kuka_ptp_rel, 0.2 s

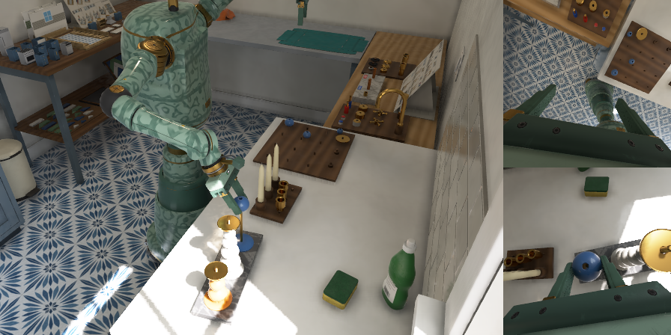R joints 72 88 -80 79 -100 58 -25, 455 -635 178, 50 -3 -86, -4 -100 1, 48. L joints 136 43 -117 79 162 -124 75, 482 307 434, 1 0 -100, 0 -100 0, 110. Torso joints 451. Base. Camera 690 -1490 945, -19 79 -59, 97 23 1

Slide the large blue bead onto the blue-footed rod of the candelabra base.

R: PTP_REL {A1 -3.10, A2 -1.08, A3 -1.59, A4 -1.27, A5 3.02, A6 -5.49, A7 0.59}
R: GRIP(45.6)
